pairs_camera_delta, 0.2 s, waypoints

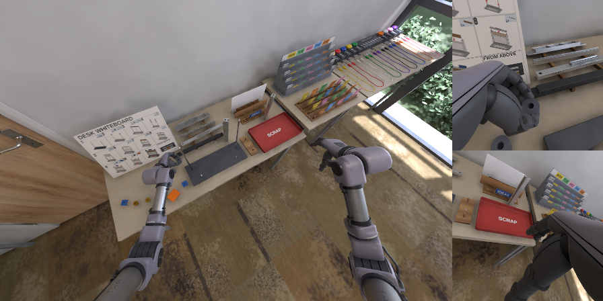R 400 25 659, 0 45 89, 0 -89 45, 96, tips 15 -12 123, 26 105 124, 5 106 125, -16 106 122, -40 102 103. L -289 58 904, 47 15 87, 50 77 -40, 22, tips 15 -28 124, 22 -66 125, 5 -65 125, -12 -43 56, -28 -40 51. Base. Head 0 63. Camera 891, 0 -45 -89

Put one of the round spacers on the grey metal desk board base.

R: position x=+0 y=+0 z=+0 thumb thumb_x=+0 thumb_y=+0 thumb_z=+0 | L: position x=+0 y=-12 z=-22 grip=-15 thumb thumb_x=+3 thumb_y=-26 thumb_z=-9 index index_x=-1 index_y=+13 index_z=-4 middle middle_x=+0 middle_y=+12 middle_z=-5 ring ring_x=+0 ring_y=+0 ring_z=+0 little little_x=+0 little_y=+1 little_z=+1
